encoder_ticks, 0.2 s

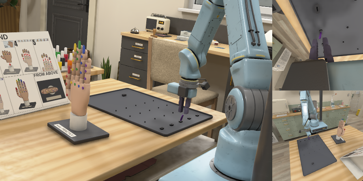R joints 42 29 10 129 -20 26 -118, 381 -214 54, 0 0 -100, 100 0 0, 13. Torso joints 502. Base. Camera -269 901 466, 60 -75 -27, -76 -64 10
2526,2377,2165,3519,1822,2348,709,13,502,0,0,2048

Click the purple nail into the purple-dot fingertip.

2517,2396,2157,3518,1820,2327,723,13,502,0,0,2048
